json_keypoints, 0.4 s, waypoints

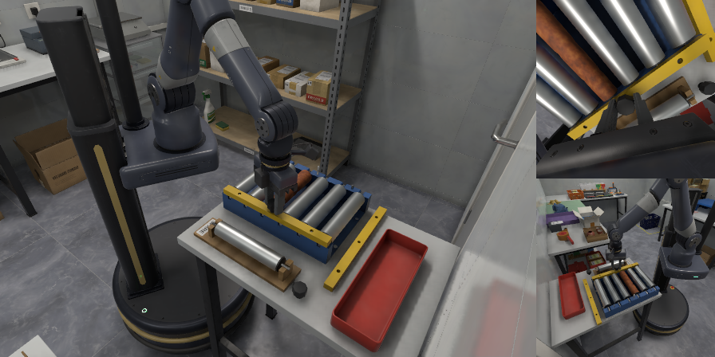R 207 -423 872, 1 0 -100, 18 -98 0, 30. Base. Camera -48 -989 1430, 31 73 -61, 93 -38 1
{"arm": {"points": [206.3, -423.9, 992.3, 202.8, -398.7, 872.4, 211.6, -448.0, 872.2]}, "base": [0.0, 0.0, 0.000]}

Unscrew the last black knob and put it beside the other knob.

{"arm": {"points": [205.8, -423.2, 993.9, 197.6, -419.6, 873.8, 215.4, -429.4, 874.0]}, "base": [-0.1, 0.1, 0.000]}
